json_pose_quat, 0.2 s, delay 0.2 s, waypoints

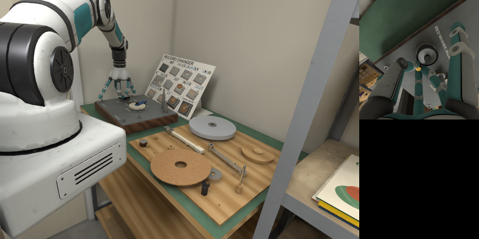R 664 404 82, 0 0 -100, -32 -95 0, 7, tips 0 -12 145, 95 -31 143, 6 9 146, -8 9 146, -94 -31 144. Base. Camera -91 -349 436, 81 43 -41, 50 -86 8
{"arm": {"position": [0.664, 0.404, 0.082], "rotation": [0.001, 0.987, -0.160, 0.001], "gripper": 0.007, "thumb": [0.000, -0.012, 0.145], "index": [0.095, -0.031, 0.143], "middle": [0.006, 0.009, 0.146], "ring": [-0.008, 0.009, 0.146], "little": [-0.094, -0.031, 0.144]}, "base": [0.000, 0.000, 0.000]}

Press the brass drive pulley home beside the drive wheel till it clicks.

{"arm": {"position": [0.664, 0.405, 0.080], "gripper": 0.017, "thumb": [0.000, 0.017, 0.123], "middle": [-0.008, -0.012, 0.128], "ring": [0.007, -0.016, 0.124], "little": [-0.094, -0.031, 0.143]}}
